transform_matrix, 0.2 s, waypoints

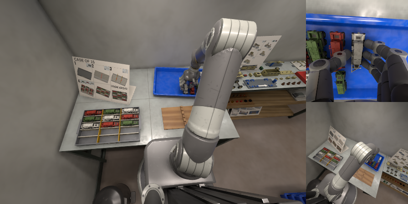R 596 -168 53, 1 3 -100, 13 99 3, 29, tips 0 -27 176, 30 25 178, 0 25 178, -30 25 179. Base. Head -5 57. Camera 9 151 770, 54 -4 -84, -8 -100 0
matrix: -0.991 0.135 0.006 0.596 0.135 0.990 0.034 -0.168 -0.001 0.035 -0.999 0.053; gripper: 0.029; thumb: 0.000 -0.027 0.176; index: 0.030 0.025 0.178; middle: 0.000 0.025 0.178; ring: -0.030 0.025 0.179
base: 0.000 0.000 0.000
head: -0.081 1.001

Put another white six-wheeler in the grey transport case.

matrix: -0.991 0.135 0.007 0.596 0.135 0.990 0.034 -0.168 -0.002 0.035 -0.999 0.053; gripper: 0.024; thumb: 0.000 -0.023 0.176; index: 0.030 0.022 0.178; middle: 0.000 0.021 0.178; ring: -0.030 0.020 0.178
